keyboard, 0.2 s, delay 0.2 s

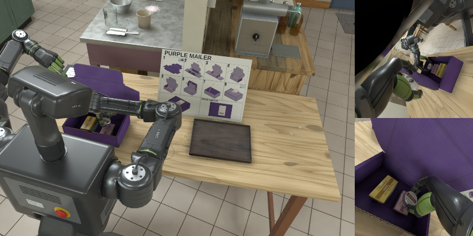R -271 973 966, 1 100 0, 18 0 98, 37, tips 17 21 125, 23 74 125, 7 71 129, -10 42 56, -22 42 51. L -468 836 1088, 55 83 0, -61 41 68, 55, tips 15 -12 124, 24 -82 125, 7 -82 125, -10 -40 67, -21 -39 59. Base. Camera 1051, 3 70 71, 100 -5 0

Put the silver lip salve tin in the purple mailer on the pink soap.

R> f5 s1 x15 L> x1
